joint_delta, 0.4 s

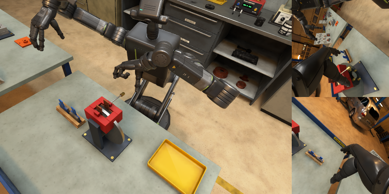R joints 148 59 -89 98 -84 98 -140, 475 -300 393, 0 0 -100, 100 0 0, 96, tips 15 -12 123, 21 106 124, 4 106 125, -13 107 122, -28 104 102. L joints 122 46 -71 112 118 -69 -30, 428 64 312, 33 -11 -94, 14 99 -7, 96, tips 15 12 123, 23 -105 124, 6 -106 125, -10 -40 66, -21 -39 59. Torso joints 149. Base. Camera 882 351 828, -62 -25 -74, -48 87 10

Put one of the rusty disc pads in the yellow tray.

R500500500500500500500500 L527491472494450514618469t500480501i500523501m501521500r500500500l500500500
